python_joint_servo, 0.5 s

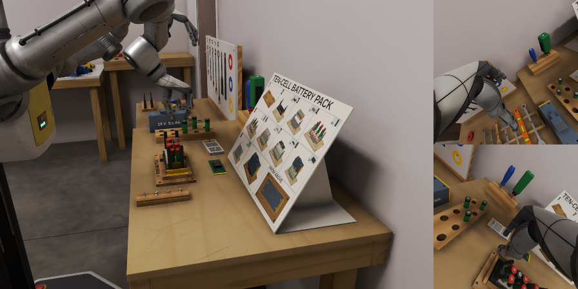R joints 116 37 -95 112 -107 67 -82, 515 46 128, 0 0 -100, 99 15 0, 13, tips 15 30 134, 16 72 136, 7 47 79, -11 43 71. L joints 58 78 -13 123 82 -103 52, 560 368 326, 0 0 -100, -100 0 0, 104, tips 9 10 133, 25 -112 135, 6 -113 135, -11 -113 131. Torso joints 639. Base. Camera 419 -1038 448, 18 91 -36, 98 -21 -2
right.servo_j([2.017, 0.653, -1.665, 1.957, -1.867, 1.164, -1.440])
right.gripper.move(0.013)
right.move_thumb(0.015, 0.030, 0.134)
right.move_index(0.016, 0.072, 0.136)
right.move_middle(0.007, 0.047, 0.079)
right.move_ring(-0.011, 0.043, 0.071)
left.servo_j([1.007, 1.364, -0.229, 2.148, 1.424, -1.793, 0.899])
left.gripper.move(0.104)
left.move_thumb(0.009, 0.010, 0.133)
left.move_index(0.025, -0.112, 0.135)
left.move_middle(0.006, -0.113, 0.135)
left.move_ring(-0.011, -0.113, 0.131)
torso.move(0.639)
base.move(0.000, 0.000, 0.000)

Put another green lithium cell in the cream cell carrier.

right.servo_j([1.963, 0.410, -1.632, 1.664, -1.875, 1.077, -1.631])
right.gripper.move(0.014)
right.move_thumb(0.016, 0.031, 0.134)
right.move_index(0.016, 0.071, 0.136)
right.move_middle(0.006, 0.047, 0.080)
right.move_ring(-0.011, 0.044, 0.071)
left.servo_j([1.008, 1.363, -0.228, 2.149, 1.425, -1.794, 0.901])
